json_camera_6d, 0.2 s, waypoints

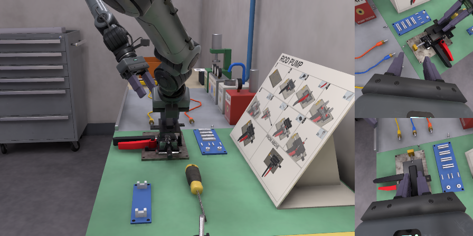R -23 2 954, -6 51 86, 100 -2 9, 21. L -97 -88 1101, 53 84 -12, -58 25 -77, 52. Base. Camera 388, 0 -95 -31
{"right": {"position": [-0.023, 0.002, 0.954], "rotation": [-0.067, -0.858, 0.509, 0.996, -0.025, 0.089], "gripper": 0.021}, "left": {"position": [-0.097, -0.088, 1.101], "rotation": [0.623, -0.475, -0.621, -0.579, 0.254, -0.775], "gripper": 0.052}, "base": [0.000, 0.000, 0.000]}

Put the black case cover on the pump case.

{"right": {"position": [-0.028, 0.012, 0.965], "rotation": [-0.066, -0.860, 0.505, 0.996, -0.029, 0.081], "gripper": 0.000}, "left": {"position": [-0.097, -0.088, 1.101], "rotation": [0.623, -0.476, -0.621, -0.579, 0.253, -0.775], "gripper": 0.052}, "base": [0.000, 0.000, 0.000]}
